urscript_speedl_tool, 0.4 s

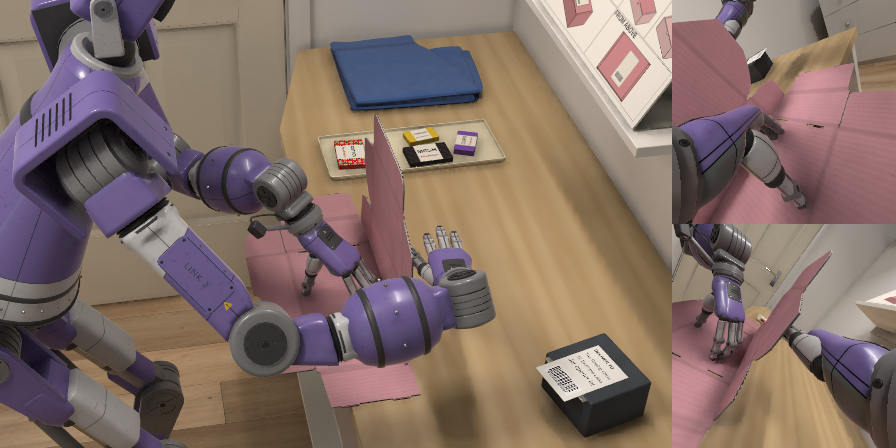R 168 1170 1325, 2 92 38, -7 -38 92, 29, tips 58 103 74, 26 141 101, 4 154 102, -17 142 101. L -1 1257 1410, 2 100 -1, -88 2 48, 93, tips 15 7 125, 21 -101 125, 4 -101 126, -12 -102 122. Base. Camera 2023, 0 61 79, 100 0 0

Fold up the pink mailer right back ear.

speedl(in_tool([-0.120, -0.065, 0.155, -0.19, -0.33, 0.48]), a=5) # right
rq_move(177) # right
set_thumb([0.000, 0.000, 0.000]) # right
set_index([0.002, 0.000, 0.000]) # right
set_middle([0.000, 0.000, 0.000]) # right
set_ring([0.000, 0.000, 0.000]) # right
speedl(in_tool([0.000, 0.000, 0.000, 0.00, 0.00, 0.00]), a=5) # left
rq_move(5) # left
set_thumb([0.003, 0.001, -0.001]) # left
set_index([0.000, 0.000, 0.000]) # left
set_middle([0.000, 0.000, 0.000]) # left
set_ring([0.000, 0.000, 0.000]) # left
set_base([0.000, 0.000, 0.000])
